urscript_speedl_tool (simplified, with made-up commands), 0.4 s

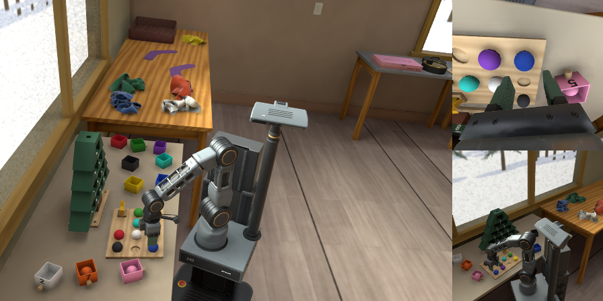R -158 1173 1209, -1 100 -1, 35 0 -94, 53. Base. Camera 1261, 7 51 86, 99 -13 0

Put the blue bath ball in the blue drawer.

speedl(in_tool([0.029, -0.009, 0.001, 0.00, 0.00, 0.00]), a=5)
rq_move(112)
set_base([0.000, 0.000, 0.000])
